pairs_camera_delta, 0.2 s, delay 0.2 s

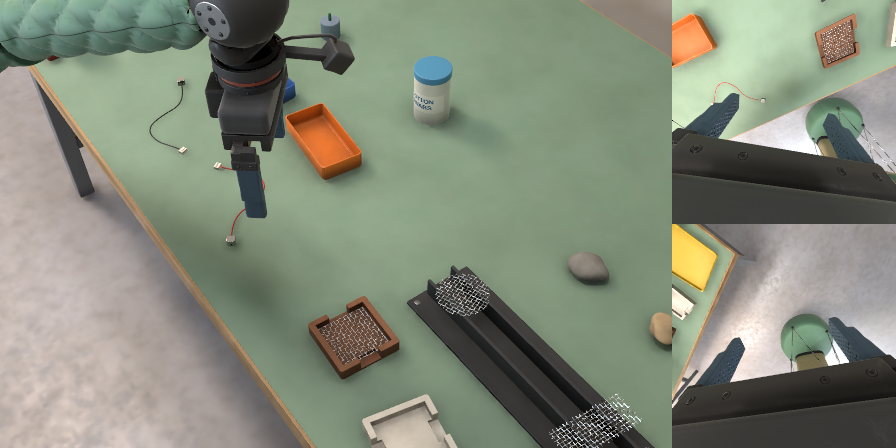R -25 290 508, 5 67 74, -11 74 -66, 110. L -75 -62 935, 5 67 74, -11 74 -66, 110. Camera 829, -5 -67 -74

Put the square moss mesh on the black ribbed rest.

R: position x=+0 y=-1 z=+0 | L: position x=+26 y=+33 z=-10 rotation rx=-0.5 ry=-5.5 rz=-6.0 grip=-39
